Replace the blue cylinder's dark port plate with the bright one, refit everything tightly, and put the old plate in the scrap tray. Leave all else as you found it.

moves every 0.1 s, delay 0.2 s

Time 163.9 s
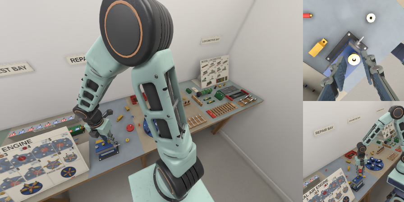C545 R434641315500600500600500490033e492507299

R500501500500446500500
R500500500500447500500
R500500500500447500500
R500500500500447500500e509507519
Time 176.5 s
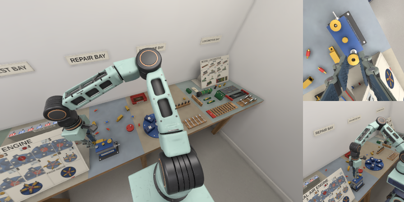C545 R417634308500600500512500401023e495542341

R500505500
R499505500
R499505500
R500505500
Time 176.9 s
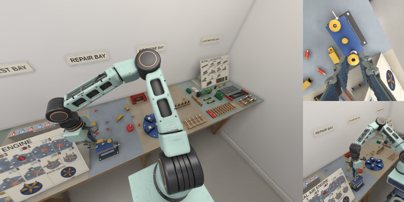C545 R417636308500600500512500401023e494542342

R500505500
R500504500
R500504500
R500504500
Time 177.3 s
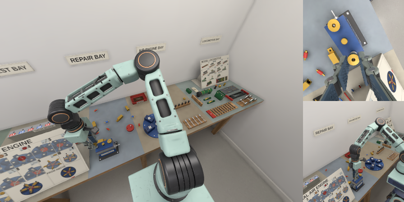C545 R417638308500600500511500401023e493543342

R500504500
R500504500
R500504500
R500504500
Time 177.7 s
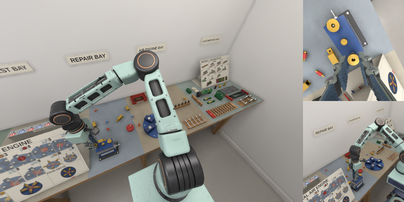C545 R417640308500600500512500401023e493544342

R500503500
hold
hold
R500501501500504500500
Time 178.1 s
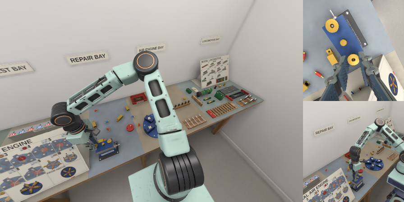C545 R416641308500600500512500401023e492544342

R500501501500512500500
R500501501500524500500
R500501501500537500500
R500502501500545500500
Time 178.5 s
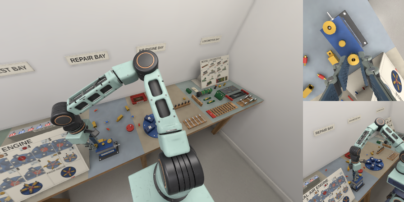C545 R417641308500600500493500400023e492542341

R500502501500547500500
R500502500500547500500
R500501500500547499500
R499501500500548499500
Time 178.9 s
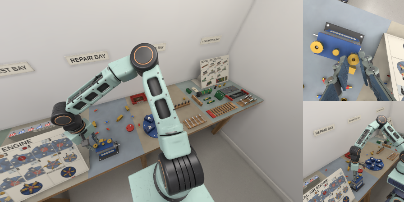C545 R417641308499600500431499427023e491534335

R500502500500548500500
R500502500501546500500
R499502500500547499500
R499501500500547499500
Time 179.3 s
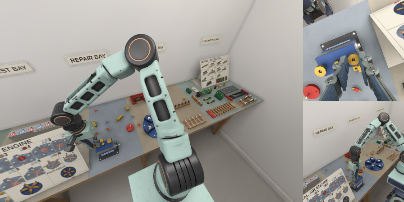C545 R417641308499600500400499490023e490526328

R499501500500546500500
R499502500501547500500
R499502500500547499500
R499501500500547500500
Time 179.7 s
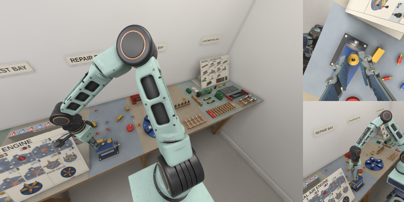C545 R417641308500600500418500558023e487520319

R499501500500547500500
R499501500500547500500
R499502500500547500500
R499502501500546499500
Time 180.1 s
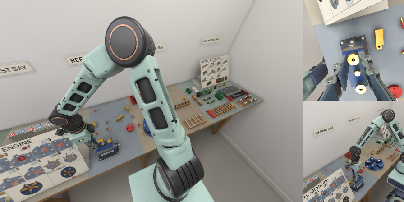C545 R417641308500600500476500597023e485516311

R499502501500547499500
R499501501501547500500
R499502501501547500500
R499502501500547500500
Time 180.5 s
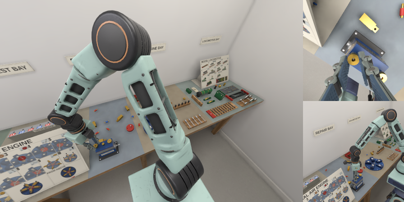C545 R417641308500600500544500590023e482513304

R499502501500547500500
R499501501501547500500
R499501501501548500500
R499501501500547499500
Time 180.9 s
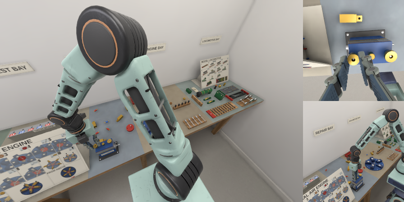C545 R417641308500600500592500539023e480511298

R499502501500547499500
R500502501500547500500
R500501501501546500500
R500501501501534499500
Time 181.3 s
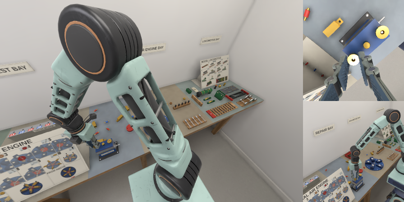C545 R417641308500600499595500470023e478510293

R500501501500515500500
R500501501500504500500
hold
R500500500500500500510
